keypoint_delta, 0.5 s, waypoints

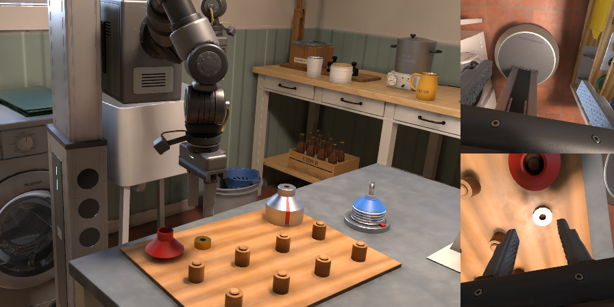R -36 428 983, 0 100 0, -55 0 83, 50. L -47 273 1686, 0 100 0, 53 0 -85, 110. Base. Camera 536, 2 30 95, 100 -6 0

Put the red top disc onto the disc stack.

R434520469 L500500500500500500500500500 B500500500
